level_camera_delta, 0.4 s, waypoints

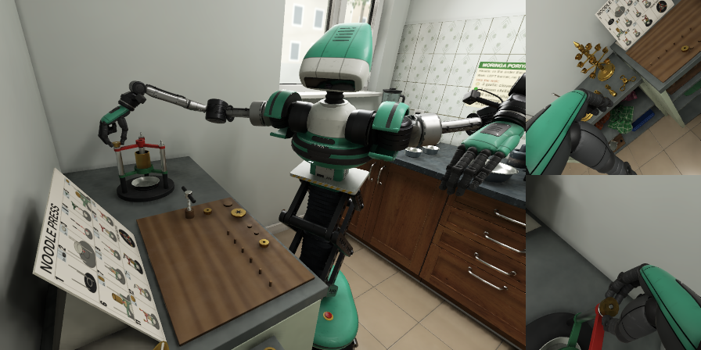R -540 306 966, 0 100 0, -78 0 -62, 22, tips 14 30 124, 24 67 125, 6 65 125, -10 40 61, -21 40 55. L 447 217 520, 0 100 -1, 90 1 43, 96, tips 15 12 123, 21 -106 124, 4 -106 125, -13 -107 122, -28 -104 102. Base. Camera 539, 2 39 92, 100 -5 0

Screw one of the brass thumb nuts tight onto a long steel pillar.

R500500498500603500485t503512496i499494498m500495498r500500497l500501497 L500500499 B500500500
